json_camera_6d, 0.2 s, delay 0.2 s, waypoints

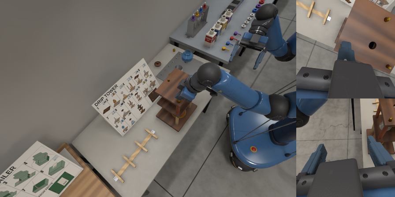R 427 -161 721, -36 92 14, -86 -39 34, 94. L 141 -8 730, -26 32 91, 41 -82 41, 0. Base. Camera 988, -12 -49 -86
{"right": {"position": [0.427, -0.161, 0.721], "rotation": [-0.372, -0.003, -0.928, -0.855, -0.388, 0.344], "gripper": 0.094}, "left": {"position": [0.141, -0.008, 0.730], "rotation": [-0.873, -0.480, -0.081, 0.411, -0.816, 0.407], "gripper": 0.000}, "base": [0.000, 0.000, 0.000]}

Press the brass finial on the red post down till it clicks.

{"right": {"position": [0.425, -0.161, 0.721], "rotation": [-0.373, -0.002, -0.928, -0.855, -0.388, 0.344], "gripper": 0.094}, "left": {"position": [0.140, -0.004, 0.738], "rotation": [-0.878, -0.473, -0.076, 0.405, -0.816, 0.412], "gripper": 0.000}, "base": [0.000, 0.000, 0.000]}
